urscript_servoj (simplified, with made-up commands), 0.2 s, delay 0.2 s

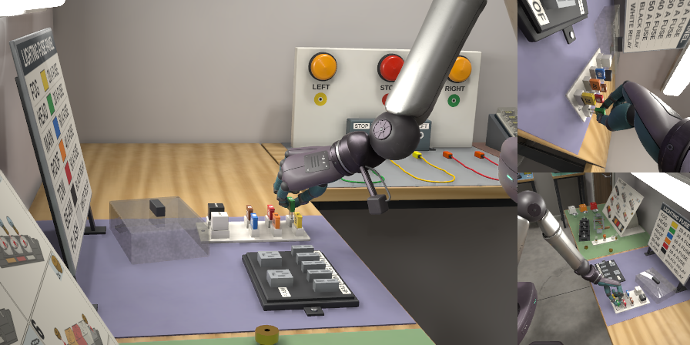R joints -44 42 -9 116 76 -45 -82, 521 121 897, 28 -68 -67, 94 33 5, 0, tips 14 38 125, 16 56 125, 6 44 69, -10 40 61, -21 39 55. Torso joints 689. Camera 406 1306 1231, 14 -96 -23, -99 -15 3
servoj([-0.7646, 0.7346, -0.1652, 2.0217, 1.3290, -0.7924, -1.4288])
rq_move(255)
set_thumb([0.014, 0.038, 0.125])
set_index([0.016, 0.056, 0.125])
set_middle([0.006, 0.044, 0.069])
set_ring([-0.010, 0.040, 0.061])
set_little([-0.021, 0.039, 0.055])
set_torso([0.689])

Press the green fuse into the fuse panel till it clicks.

servoj([-0.7781, 0.5844, -0.1432, 2.1421, 1.0282, -0.7175, -1.3871])
set_thumb([0.016, 0.046, 0.122])
set_index([0.017, 0.048, 0.123])
set_middle([0.006, 0.044, 0.065])
set_ring([-0.010, 0.041, 0.059])
set_little([-0.021, 0.040, 0.053])
